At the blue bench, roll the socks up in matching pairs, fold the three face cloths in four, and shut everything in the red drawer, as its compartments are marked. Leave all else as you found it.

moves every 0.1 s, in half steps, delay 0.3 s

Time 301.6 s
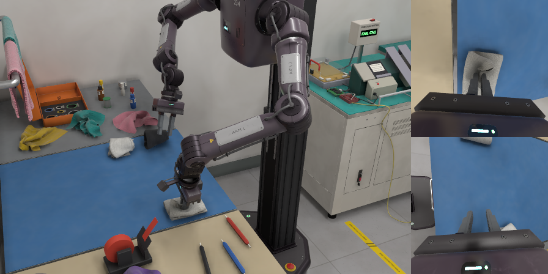C530 R463712621485588455415466461030e466630727 L485733543487595528460469586006e563638523

L496420514491500496500
L492420521489500495500e476472484
L487424527489500495500e461462479
L484436534487500494500e450466485
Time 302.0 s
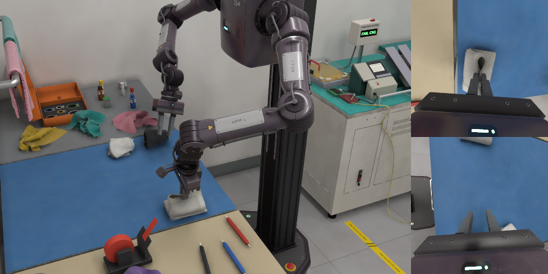C530 R463712621485588455415466460030e466630727 L485719544490597522459475588006e563634520

L482452542487500494500e439474493
L479476554490500493500e432486503
L476498560492500494500e428494512
L478512552493500497500e435504520
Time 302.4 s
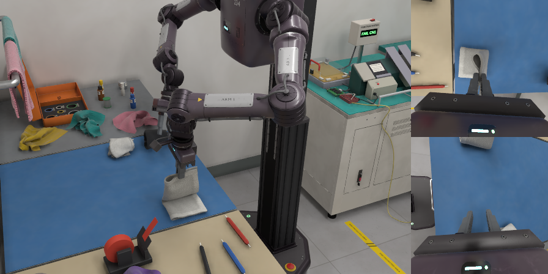C530 R463712621485588455415466460030e466630727 L481705551493599513458486590006e554626516

L483518536
L504526500509500504500
L522534464524500511500
L529538447524500511500
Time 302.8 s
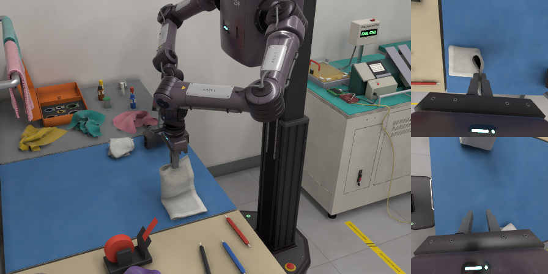C530 R463712621485588455415466460030e466630727 L477706561496600508458491590006e543626519

L527536448517500510500
L520538457514500509500
L517538464511500505500
L514536469509500504500
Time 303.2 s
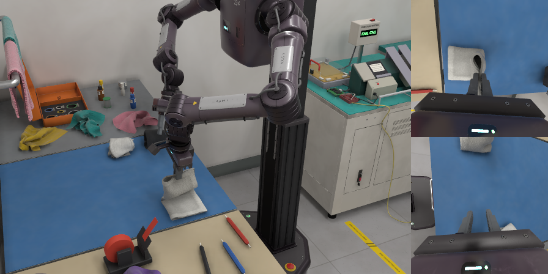C530 R463711621485588455415466460030e466630727 L481715553490597523459475588006e556626516

L515534472
L516534476503500504500
L513536477503500504500
L513540477
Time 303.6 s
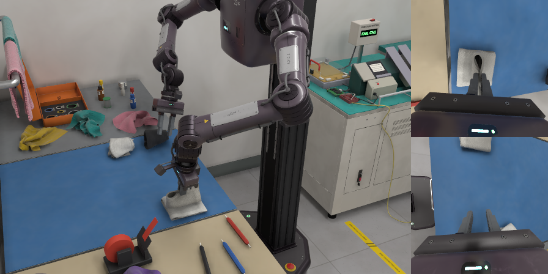C530 R463712621485588455415466461030e466630727 L484723545487595529460468586006e561627516

L511540481502500501500
L507524490
hold
hold
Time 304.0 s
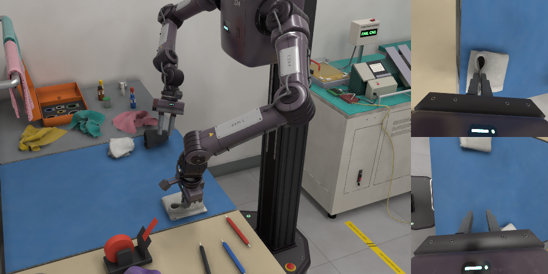C530 R463712621485588455415466460030e466630727 L487732540485594531460466585006e561629517

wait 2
L503496504500500500540
L502492505500500500540
L503494504500500500540
L504496502500500500540
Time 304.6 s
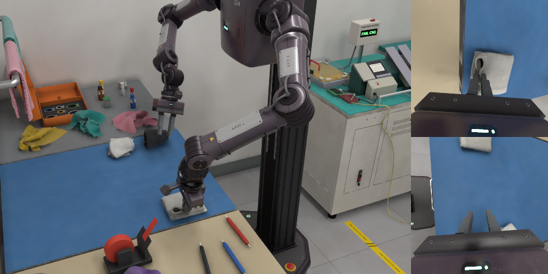C530 R463712621485588455415466460030e466630727 L487733539485594531460466585006e561629517

L502498501500500500540
L502496501500500500532
L503484499
L504468495
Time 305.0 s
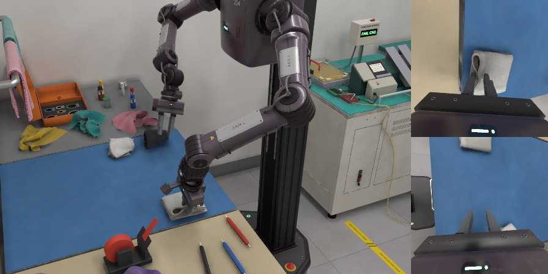C530 R463712621485588455415466460030e466630727 L488732540486594531460466585033e562629517

L503452495
L505442494497500501500
L504436495489496510500e534460483
L501434498480492519500e552452484
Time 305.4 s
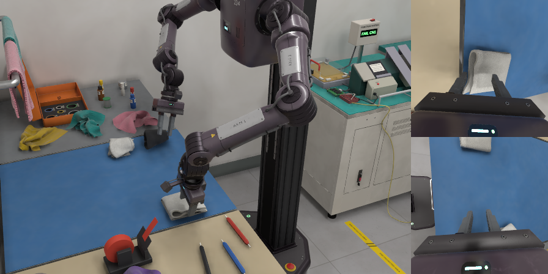C530 R463712621485588455415466460030e466630727 L488728539486594531460466585058e564626515

L502438501477490525500
L504446502478490523500
L502466501487494514500
hold
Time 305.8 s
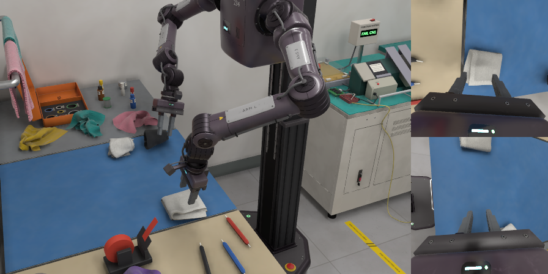C530 R463711621485588455415466460030e466630727 L488714538475595520460471587058e575616512

L500500500
hold
hold
hold
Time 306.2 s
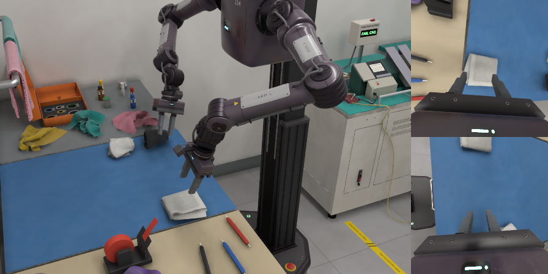C530 R463712621485588455415466460030e466630727 L488708538466593511459474588058e578613512

hold
L503498504
hold
hold
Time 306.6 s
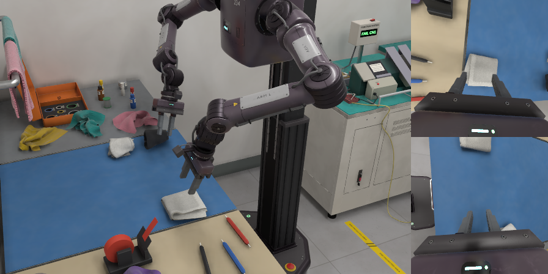C530 R463712621485588455415466460030e466630727 L488708537466593512459474588058e578613512

E500497
E500481
E500455
E500430
E500421
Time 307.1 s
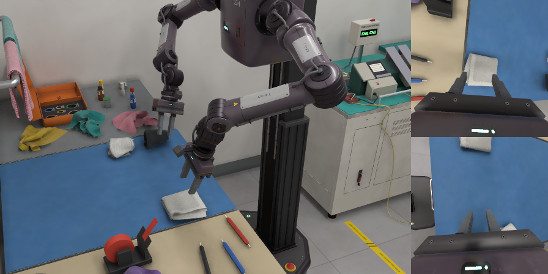C530 R463712621485588455415466460030e466630727 L489708538467593512459474588058e579613512

E500434
hold
hold
hold
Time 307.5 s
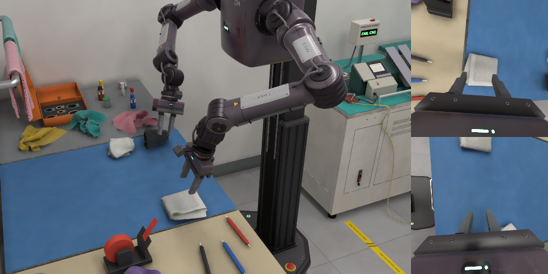C530 R463712621485588455415466460030e466630727 L489708538467593512459474588058e579613512

hold
hold
hold
hold
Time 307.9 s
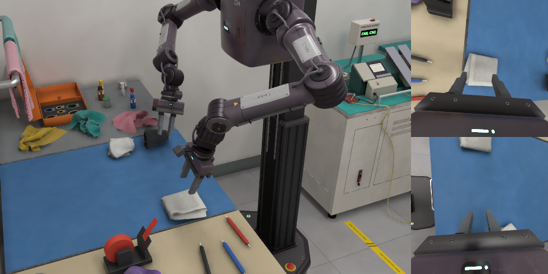C530 R463712621485588455415466460030e466630727 L489708538467593512459474588058e579613512

B502500500
B511500500
L502500501 B524500500
L496502498500500500500 B534500500
B537500500
B535500500
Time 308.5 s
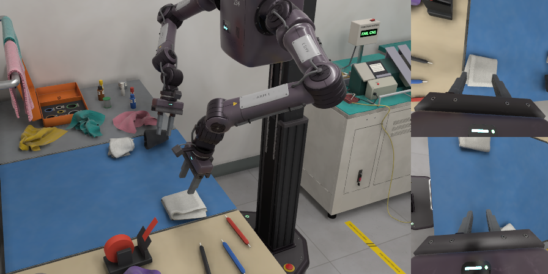C530 R460711620485588455415465461030e461630725 L485707536466593512459474588058e574613510

B527500500
B515500500
hold
hold
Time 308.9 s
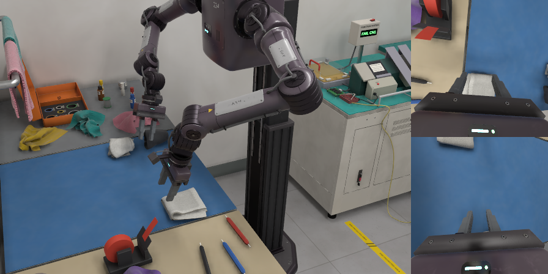C530 R444712612486588456415466460030e448630719 L469709529467594512459474587058e561612504

hold
hold
hold
hold
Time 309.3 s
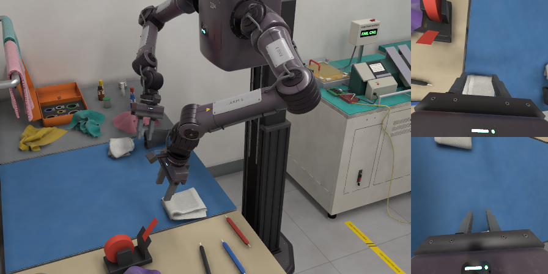C530 R446711613485588455415465460030e447630719 L471708529466593511459474588058e560612503

hold
hold
hold
hold
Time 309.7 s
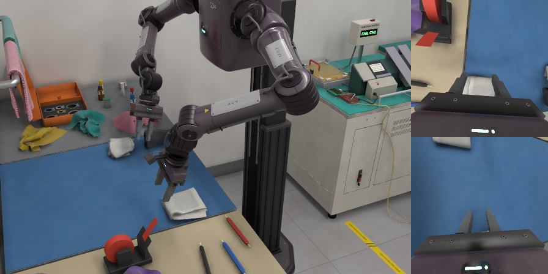C530 R444712612485588455415466461030e447630718 L469708529466593512459474588058e560612503

R492494494496500509503 L492494498487506505500
R484488483491500518505 L481490498472510509500
R481484480489500519500 L477488498467512509500
R479482479489498519500 L474488499467512509500
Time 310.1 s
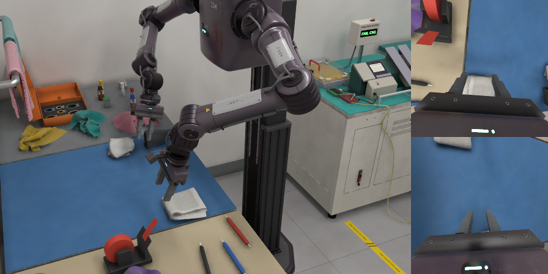C530 R444711612483587454416463461030e447630719 L469708528465593509461477589058e560612503

R477480478490498522500 L472486498466512511500
R476480476490500522504 L471486500466512511500
R477478474488500521500 L470484499466512511500
R476476471488500521500 L466482502469512510500
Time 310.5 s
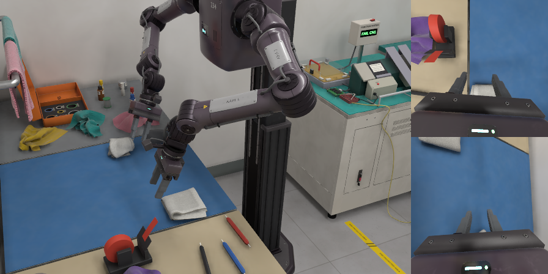C530 R438707607470580448423448464035e448631719 L463705528458590489471498596058e557615504

R474476470491500520500 L466482502469512510500
R472476471491500520505 L463480503466512511500
R471474468490500522500 L462478500466512511500
R471472468490500522500 L462478500466512511500
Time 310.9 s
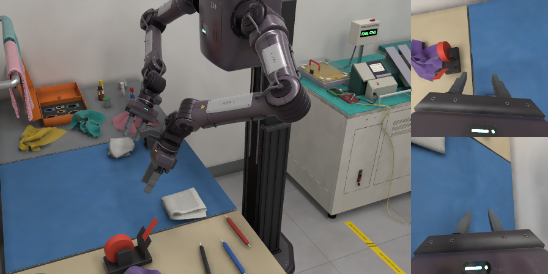C530 R433703600459570442432434468039e448633717 L456702528450582472479520596058e554619504

R471472467489500519500 L462478500466512511500
R470470466489500519504 L462476500468512511500
R471470468490498522500e489508473 L462474500468512511500e434494500
R472470469490498522503e488508470 L462474500466512511500e422490501
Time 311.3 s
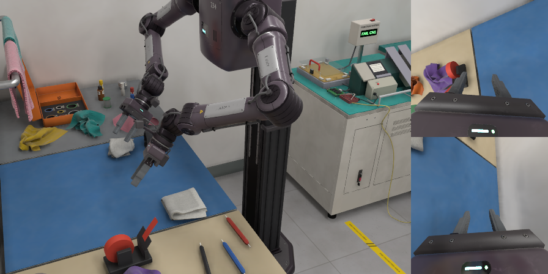C530 R426697593449558437444422474044e447636712 L447697528441568458485543589058e548622505

R470470470488500521500 L463472498466512511500e418488506
R470470470489500519500 L464472496466512511497e419492513
R472468471491500520500 L467472495466512511497e430500518
R473468474490500522505 L469472494466512511500e443510522
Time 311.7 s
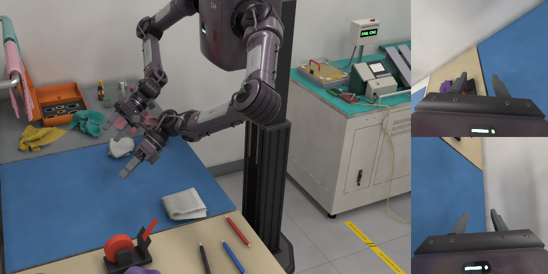C530 R419691585441544432457412480051e445638706 L438692527431552449489562577058e532620505

R472468476488500521500 L472470494466510511497e458518522
R473468476488500521500 L472468494468510511500e470524521
R473466476489498524500 L473468492469506514500e480534524
R472462476486498529500 L475464488467502518500e491548529
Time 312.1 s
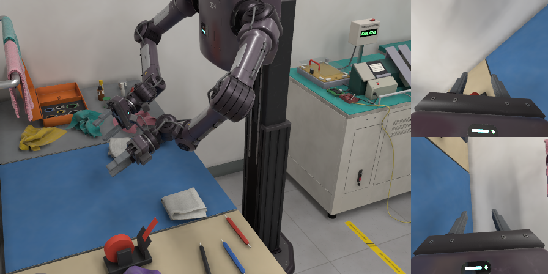C530 R412684579436529429472405487056e444640700 L430686526423532445490579560055e519621510

R469458477486498531500 L473458487468500520500e517564530
R471458477487498532500 L474456485468500520500e532568531
R471454477486500531500 L475452482468500520500e526556530
R471454477486500531500 L475450484467500522500e513542528
